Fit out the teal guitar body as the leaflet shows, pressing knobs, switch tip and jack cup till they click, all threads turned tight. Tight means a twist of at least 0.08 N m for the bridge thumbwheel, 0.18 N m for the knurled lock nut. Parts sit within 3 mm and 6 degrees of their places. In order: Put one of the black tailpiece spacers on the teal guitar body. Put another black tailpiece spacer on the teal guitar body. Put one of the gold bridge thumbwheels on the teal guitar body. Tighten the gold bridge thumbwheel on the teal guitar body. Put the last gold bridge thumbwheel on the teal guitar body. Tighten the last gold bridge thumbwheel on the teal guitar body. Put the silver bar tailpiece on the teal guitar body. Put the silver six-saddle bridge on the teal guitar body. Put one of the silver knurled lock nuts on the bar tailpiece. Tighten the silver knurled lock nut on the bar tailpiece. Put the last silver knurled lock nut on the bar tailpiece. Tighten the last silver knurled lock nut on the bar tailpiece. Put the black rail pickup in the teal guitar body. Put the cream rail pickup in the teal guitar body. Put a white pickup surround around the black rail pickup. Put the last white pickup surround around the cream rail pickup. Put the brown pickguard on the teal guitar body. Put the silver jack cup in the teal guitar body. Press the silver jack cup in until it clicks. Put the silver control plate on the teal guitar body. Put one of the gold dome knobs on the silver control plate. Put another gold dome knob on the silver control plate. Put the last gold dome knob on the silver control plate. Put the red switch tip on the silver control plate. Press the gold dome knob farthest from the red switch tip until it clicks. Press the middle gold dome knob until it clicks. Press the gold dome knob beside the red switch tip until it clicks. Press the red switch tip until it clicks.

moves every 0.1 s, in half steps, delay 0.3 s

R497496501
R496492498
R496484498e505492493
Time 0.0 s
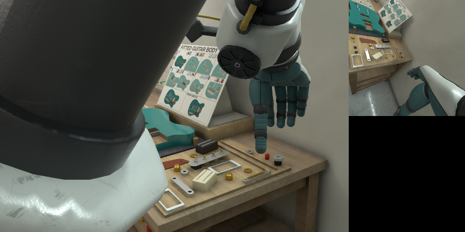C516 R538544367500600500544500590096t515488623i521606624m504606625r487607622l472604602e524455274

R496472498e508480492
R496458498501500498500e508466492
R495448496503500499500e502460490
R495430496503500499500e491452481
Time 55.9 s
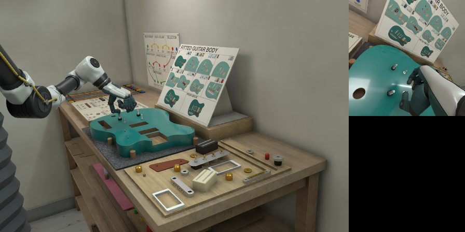C516 R449585546500600500600500508010t518529606i518565608m507543571r490540561l478540555e394548471

R572496416500516500500m499500501r500500502l501500501
R575496413498518499500r500500502
R573498414498518499500m500500501r500500502
R573500414500516500500r500500502l500499501
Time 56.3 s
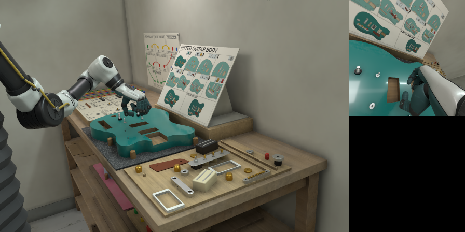C516 R465584529500600500600500496010t518529606i518565608m507543573r490540563l478540558e406552459

R573502414500516500500
R575504415500516500500
R573506414498516499500
R572510416498516499500
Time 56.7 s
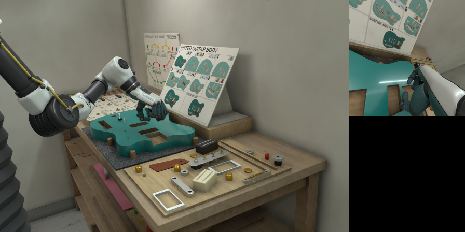C516 R483585509500600500598500483010t518529606i518565608m506543574r490540566l478539559e425551441

R572514416500516500500
R571522418500516500500
R568532421500516500500
R554540436501512498500
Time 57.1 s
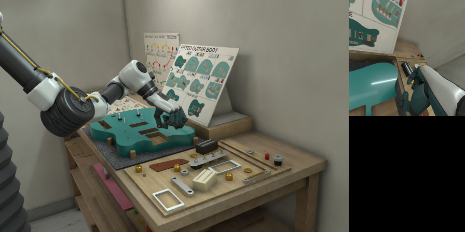C516 R498588491500600500596500471010t518529606i518565608m506543574r490540566l478539559e439544425

R536546459501508498500
R518538479
R502516495498502499500
R498502499
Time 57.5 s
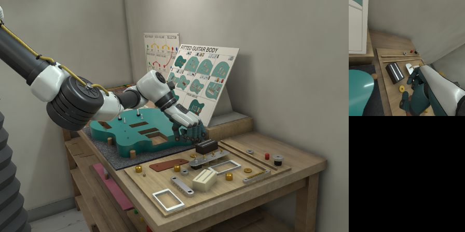C516 R511597478500600500593500463010t518529606i518565608m506543574r490540566l478539559e444538418

hold
hold
hold
hold
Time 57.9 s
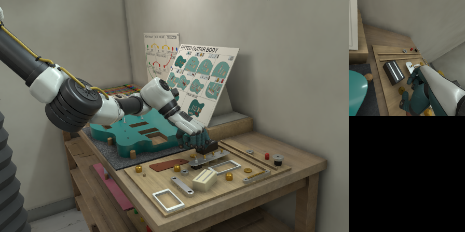C516 R511599477500600500592500462010t518529606i518565608m506543574r490540566l478539559e443539419

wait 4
R497496501
R497496503
hold
hold
hold
R497510501t499497500i499502500
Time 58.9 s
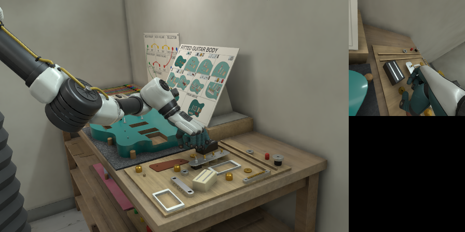C516 R511599477500600500592500462010t518529606i518565608m506543574r490540566l478539559e443540419

R497522503
R496526505
R497522503i500501500
R497512501
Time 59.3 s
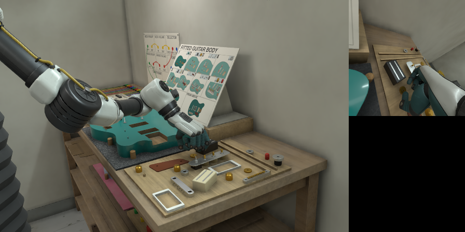C516 R511602478500600500592500462013t517527606i517567608m506543574r490540566l478539559e442541421

hold
hold
hold
hold
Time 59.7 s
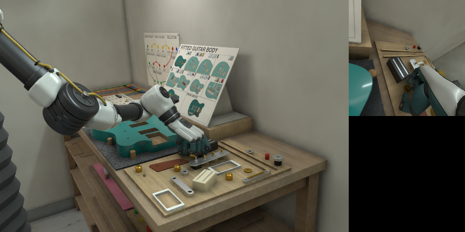C516 R511605478500600500592500462014t517526606i517567607m506543574r490540566l478539559e440542422

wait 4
R498498499t500505500i500496500
hold
Ri501496500
Ri501496501
Rt500499500i500499500m500500499
R498498499t501501499i500497499m500500497r500500497l501501498
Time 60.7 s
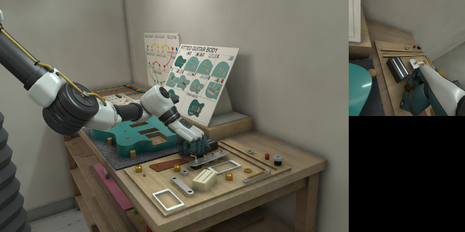C516 R511605478500600500592500462009t517530606i518564607m506543574r490540566l478539559e440542422

Rt501502498
Rt501503499m500500497r500500497l501500497
Ri500497499m500500497r500500497l500500498
Rm500500497r500500497l500500498
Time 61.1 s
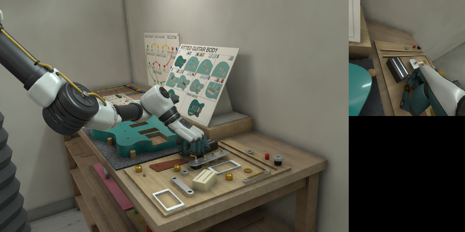C516 R511605478500600500592500462008t517530606i518563607m507544573r490540565l479540558e440542422

Ri500498500m500500497r500501498l500501498
hold
hold
Ri500497499r500501499
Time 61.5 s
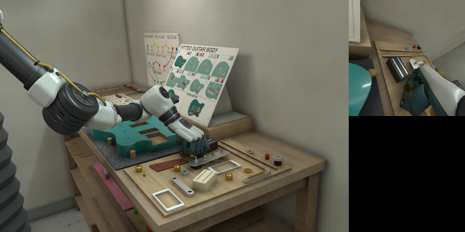C516 R511605478500600500592500462008t518530606i518563607m507544568r490541561l479540555e440542422

Rl500500499
Rt500503499i501496499m500501499r499501498
R497486501m500501498l500500498
R497468501
R496440509500496500500t499503498m500500498r500500499
R489414519500492500500
R474406539500486500500
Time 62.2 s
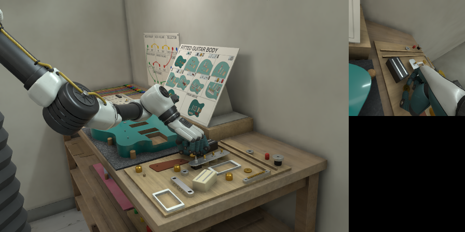C516 R511604478500600500592500462008t518530607i518562608m507544566r490542559l478541553e440542422

R459416563500476500500
R449436580500468500500
R444450591500464500500
R441464594500464500500
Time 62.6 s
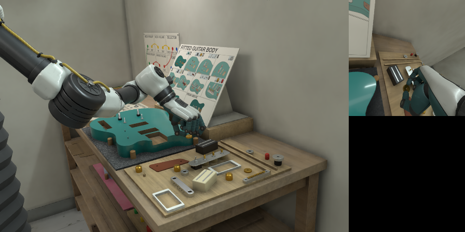C516 R508587483500600500595500469008t517531606i518563608m507544565r490542558l478541552e446537418

R440474596500462500500
R439482598500462500500
R439486600500460500500
R439492598500460500500
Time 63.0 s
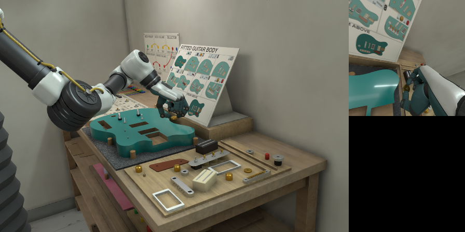C516 R494578504500600500600500498008t517531606i518563608m507544565r490542558l478541552e438544431

R438496597502462501500
R437500599502462501500
R438506597500460500500
R438514595501460498500
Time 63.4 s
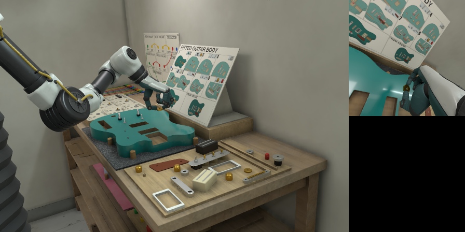C516 R483576523500600499597500523008t517531606i518563608m507544565r490542558l478541552e429548444

R439522593503462499500
R450530579502468501500
R465538555502478501500
R480534526500488500500
